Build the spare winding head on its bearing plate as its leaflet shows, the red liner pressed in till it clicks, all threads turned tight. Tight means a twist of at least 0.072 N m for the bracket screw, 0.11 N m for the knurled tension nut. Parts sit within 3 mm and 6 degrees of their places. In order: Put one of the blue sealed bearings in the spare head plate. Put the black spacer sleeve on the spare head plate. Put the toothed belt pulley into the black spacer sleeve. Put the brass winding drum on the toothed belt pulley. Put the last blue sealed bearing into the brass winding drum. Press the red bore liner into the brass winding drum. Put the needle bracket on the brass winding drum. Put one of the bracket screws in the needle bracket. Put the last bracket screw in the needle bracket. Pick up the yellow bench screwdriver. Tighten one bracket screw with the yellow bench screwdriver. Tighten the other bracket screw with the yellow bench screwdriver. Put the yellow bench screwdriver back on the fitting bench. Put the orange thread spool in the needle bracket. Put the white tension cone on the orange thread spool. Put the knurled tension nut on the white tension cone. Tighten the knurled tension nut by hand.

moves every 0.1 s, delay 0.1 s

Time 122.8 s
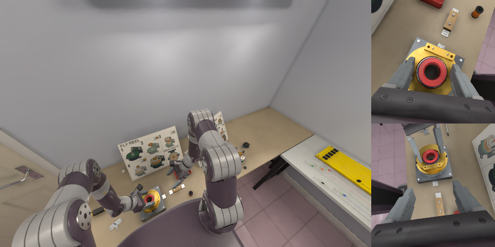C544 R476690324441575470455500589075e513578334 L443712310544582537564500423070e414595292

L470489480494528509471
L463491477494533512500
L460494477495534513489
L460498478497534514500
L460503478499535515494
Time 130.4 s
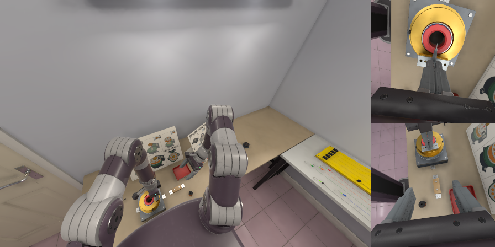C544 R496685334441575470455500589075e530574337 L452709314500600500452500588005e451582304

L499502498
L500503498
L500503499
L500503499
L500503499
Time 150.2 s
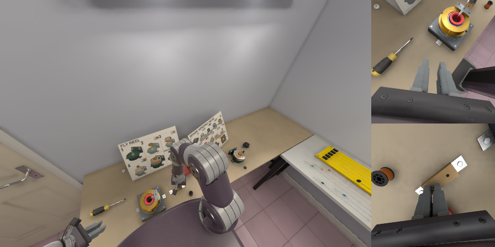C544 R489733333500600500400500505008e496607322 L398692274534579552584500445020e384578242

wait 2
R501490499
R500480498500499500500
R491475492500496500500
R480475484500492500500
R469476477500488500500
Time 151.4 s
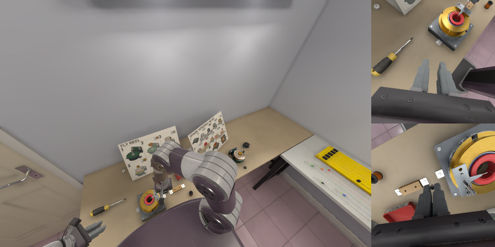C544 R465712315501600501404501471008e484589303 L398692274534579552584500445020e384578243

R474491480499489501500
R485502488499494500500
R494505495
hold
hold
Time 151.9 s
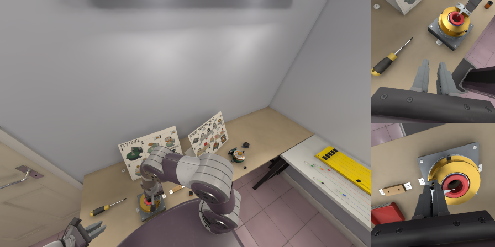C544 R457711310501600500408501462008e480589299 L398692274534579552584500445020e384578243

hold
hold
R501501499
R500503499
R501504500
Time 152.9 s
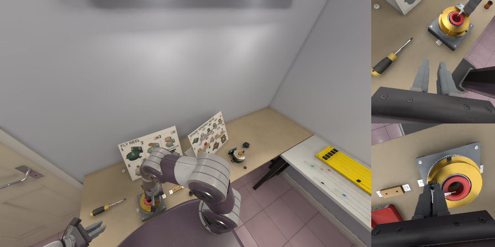C544 R456714310500600500408501462008e479591299 L398692274534579552584500445020e384578243

hold
hold
hold
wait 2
R501499500500500500510
R501499500500500500508
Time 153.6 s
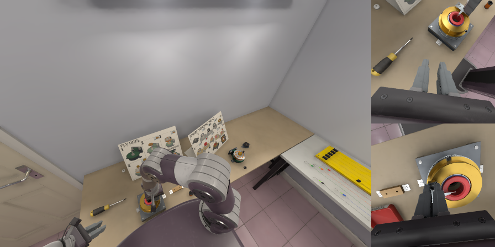C544 R456714310500600500408501462017e479591299 L398692274534579552584500445020e384578243

hold
hold
R502498499 L501499500500501501504
R503492500499501500500 L500501501499505503500
R507484501498504500500 L499504503499511507510
R518483506496513499500 L497507505499519513500
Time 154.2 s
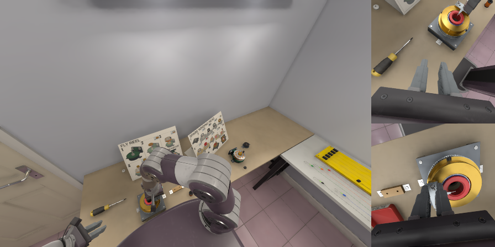C544 R457711310501600499407500463016e481588299 L398693274534580549581502441031e384578245

R531486510493523498500 L496509507500526517507
R539489513490530498500 L494510509502530519500
R542490513489533499500 L494510510504531519505
R542491513489534500500 L494509510505532518500
R542491513489533501500 L494509510506532517504
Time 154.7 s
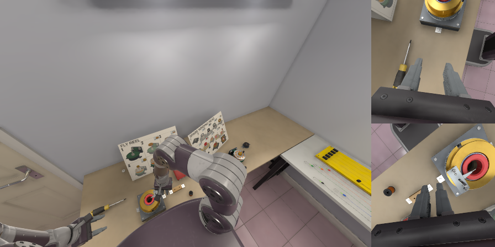C544 R473705315498599484400499509016e495582309 L394698278529589536539524411043e389579254

R542491514489533503500 L494509509506533516500
R541491514490534504500 L494509510506533515500
R541491515491534505500 L494509510506533514500
R541491515491534505500e542497515 L494509510505534514500
R540491516492533506500e542497515 L494509510504534514500
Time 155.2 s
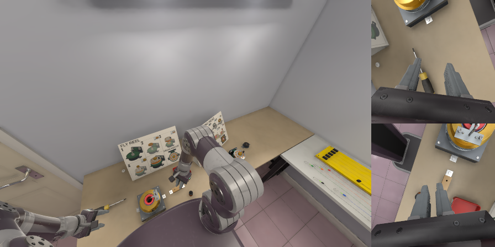C544 R494700323476593473423499564016e517580317 L391704284524592530473536410047e392584260

R540491516493533508500e545497511 L493509510504534514500
R540491517495533509500 L493509510503534513500
R539491518495533509500 L494509509502535512500
R538491517496532509500 L493509509502535511500
R536491517498530509500 L493510510502535510500
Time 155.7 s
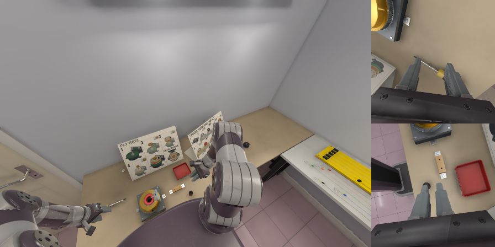C544 R513694332448584486474500597016e540579319 L387708290518596521418527449047e395588266

R529493514499524507500 L492510510501535510500
R519496509499516504500 L493510509500535510500
R510498504500508502500 L493509509500536509500
L493509510500536507500
L492509510499536506500
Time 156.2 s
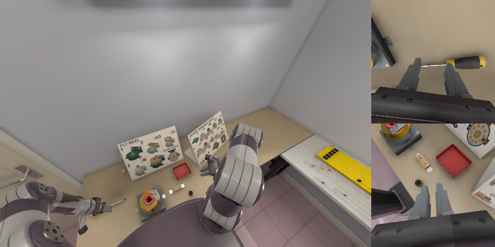C544 R524691337438578503505500600016e549580316 L383714295512599511401511511047e395593273

R500499499 L492510510499536506500
L492510510499536507500
L493509510499536507500
L494509509499535506500
L493508509499533506500
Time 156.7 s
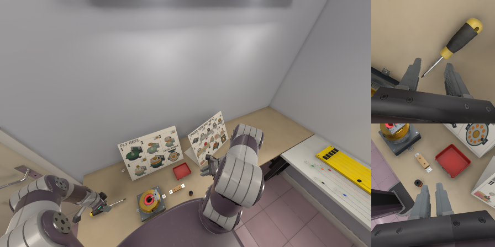C544 R524691337438579503505500600016e549580316 L379719301506600502428503569047e397599280

L494506507499526505500
L497504505500518503500
L498502502501509502500
hold
L500499499
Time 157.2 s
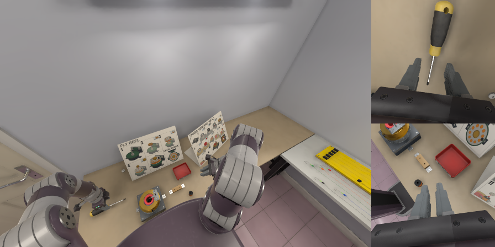C544 R524691337438579503505500600016e549580316 L377722304500600500457500590047e397602282

hold
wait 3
R499499499 L499500499
hold
hold
hold
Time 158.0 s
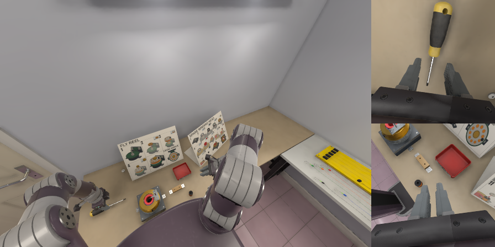C544 R523691337438579503505500600016e549580316 L376722304500600500456500590047e397602282

L497504497
L493509495500501500500
L492514495
L493517496
L495517496
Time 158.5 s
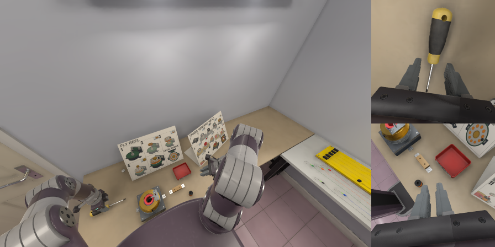C544 R524691337438579503505500600016e549580316 L374728303500600500457500590047e395608282

L497515497
L499513499
L501511499
hold
hold
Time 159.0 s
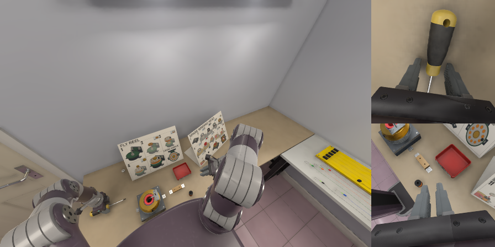C544 R524691337438579503505500600016e549580316 L373735302500600500457500590047e394614282

hold
hold
L500500500500500500460
L500500500500500500460
L500499499500500500460
L500499499500500500490
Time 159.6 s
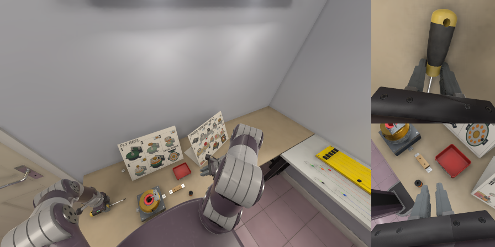C544 R523691337438579503505500600016e549580316 L373735302500600500457500590026e394614282

L500499499500500500490
L500499499500500500490
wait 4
R492498495500499500503 L501490499
R482495491500496500506 L501480499500499500500
R469491485501493501500 L503473498499494501500
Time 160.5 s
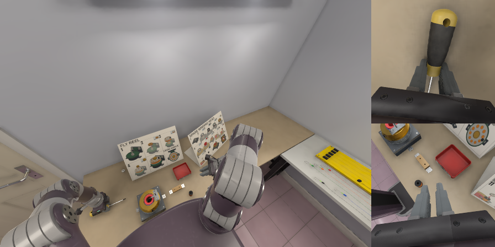C544 R521691336438579502504500600022e546579315 L373732302500600500457500590026e394610281

R459489481501492502504 L506473496498487502500
R454488479501491502500 L510477494496477504500
R452487478501490502504 L514483493494469505500
R451487478501489503500 L516486492493466505500
R452486478501489503503 L517487492492465504500
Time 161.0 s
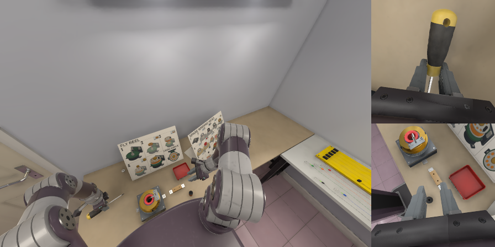C544 R499686327438578494488498599030e531573311 L378721300495600493427501568026e401600283

R452486477501489503500 L518487491492465503500
R451486477500490503504 L518487491491465503500
R451486477500490503500 L518487491491465502500
R451486477500489504504 L519487492491465500500
R452486477500489504500 L520487492492464499500
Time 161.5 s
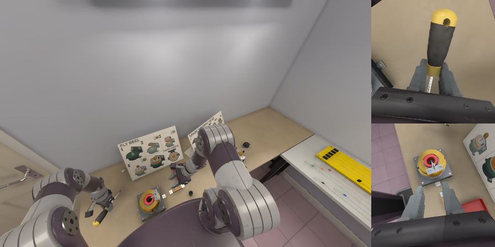C544 R474679316438577482469497595041e516569304 L387714296499597476401502511026e406596285

R452486478500490503504 L520487493492464498500
R452486478500490503500 L521487493492465496500
R452486477500490503504 L522486493492465495500
R454486478500490504500 L522486494493465495500
R458487480500491503500 L522487495494464494500
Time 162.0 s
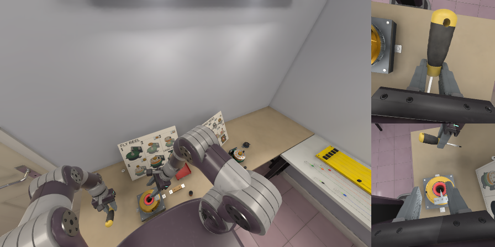C544 R449673304440575471452495587049e504568299 L397708292522593469414503449026e405593284

R469489485499493503500 L521487496495464493500
R479492490499495502500e493500500 L521486497496464492500e487491491
R490496495 L522486498497464492500
L522486498497464492500
L521486498498464491500
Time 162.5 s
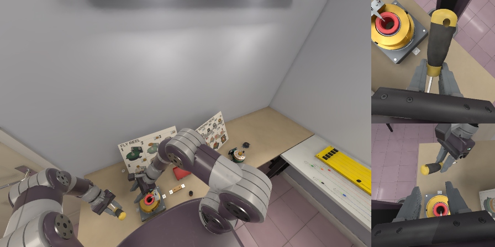C544 R436671299441573465444494583049e499569298 L408702291549586485463505407026e400589278

L520485499500465491500
R501499499 L519485500501465491500
L518486501502464491500
L516487501503466492500
L514488501503469493500
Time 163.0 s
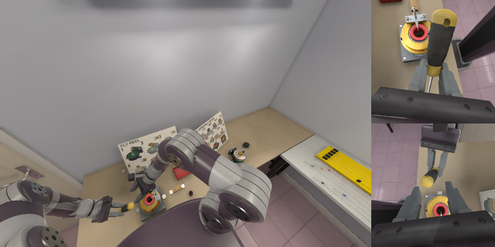C544 R436670299441573465444494583049e499569298 L418695291560577521527506404026e399584266

L511490500503475495500
L508493500502483497500
L504496500501492498500
L502498500
hold
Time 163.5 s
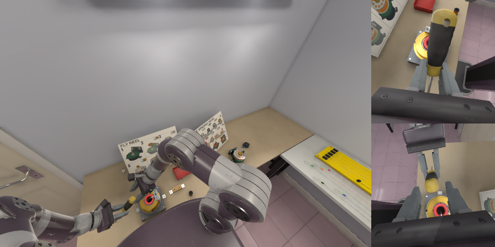C544 R436670299441573465444494583049e499569299 L421692291555572542556506417026e400582260

hold
hold
hold
R502499500
R503499500 L502499500
hold
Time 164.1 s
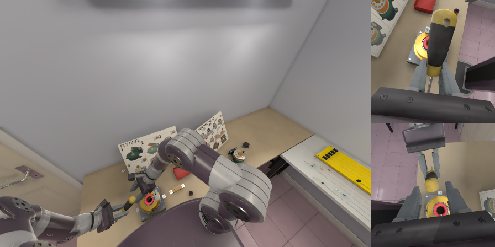C544 R437670299441573465444494583049e499569298 L421692291555572542556506417026e400582260

L502498499
hold
hold
R497505496
R493511493e489507502
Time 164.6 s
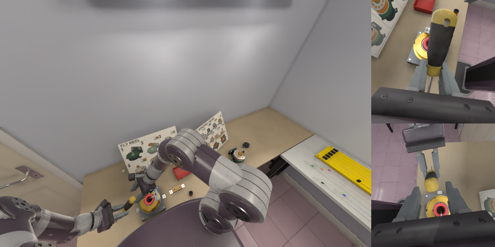C544 R436671299441573465444494583049e499569298 L422691291555572542556506417026e400582260

R491514491e486510502
R490515492e486511501
R489515492
R489514492 L501499500
R491512493
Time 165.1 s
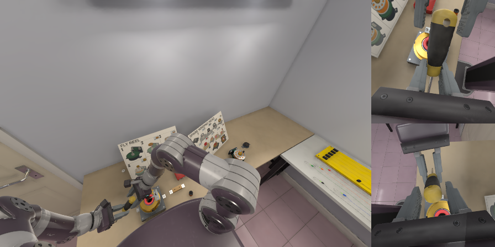C544 R430679294441573465444494582049e492575299 L422691291555572542556506417026e400582260

R493510495
R497506497
hold
R501499499
hold
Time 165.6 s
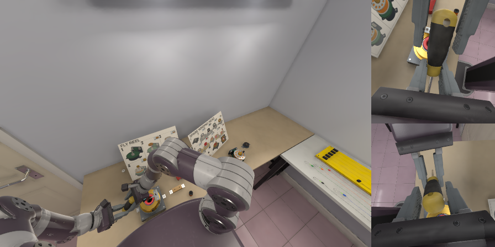C544 R428682293441573465444494583049e490578298 L422691291555572542556506417026e400582260

hold
R501499500500500500460
R501499500500500500460
R502499500500500500463
hold
